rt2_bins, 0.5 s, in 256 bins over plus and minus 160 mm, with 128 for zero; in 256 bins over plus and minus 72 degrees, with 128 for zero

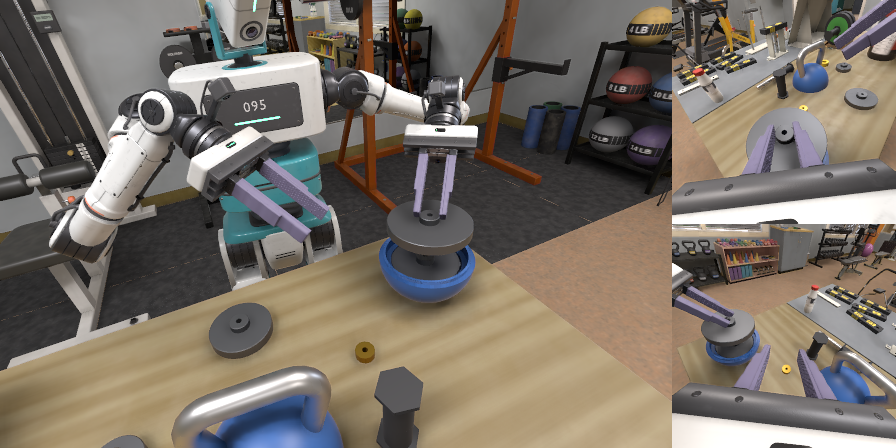R 513 34 235, 52 63 -57, 77 -64 0, 50. L 469 254 173, 68 -46 -57, -56 -83 1, 33. Base. Camera 934 -21 506, -81 18 -55, 27 96 -9

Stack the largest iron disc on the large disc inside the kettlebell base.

0 128 128 128 128 128 128 155 128 128 122 128 128 128 255 128 128 128
